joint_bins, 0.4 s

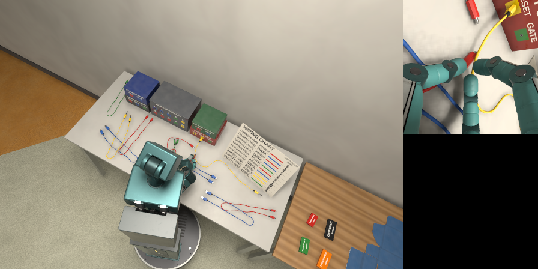R joints 36 -20 120 43 -84 25, 407 -99 835, 79 -24 -57, 2 -91 41, 11, tips 0 -15 151, 11 6 151, -12 7 150. Torso joints 680. Base. Camera -265 -141 2449, 47 0 -88, 15 -99 8

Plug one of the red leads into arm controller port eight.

125 130 115 127 140 124 28 128 124 130 134 132 131 123 131 131 128 128 128 128
